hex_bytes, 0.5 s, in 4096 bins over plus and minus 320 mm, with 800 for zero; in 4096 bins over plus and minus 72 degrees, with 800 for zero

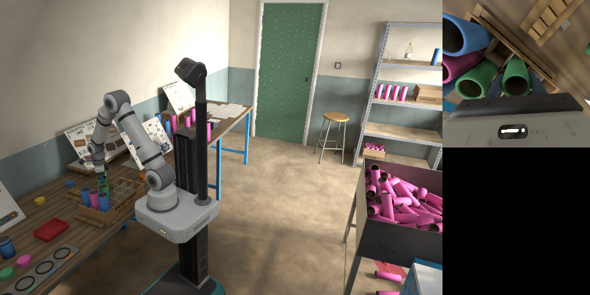R -680 900 1395, 0 100 0, -36 0 93, 53. Base. Camera 1057, 1 43 90, 100 -1 0

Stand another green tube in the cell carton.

80180381F800800800663800800800
